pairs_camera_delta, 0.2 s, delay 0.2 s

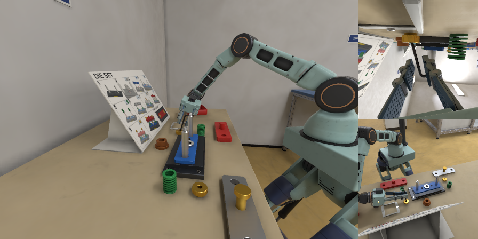R 20 2 679, -23 48 -85, 94 32 -8, 22. Base. Camera 272, -1 -95 -30

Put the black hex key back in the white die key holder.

position x=+0 y=+0 z=+0 grip=-22
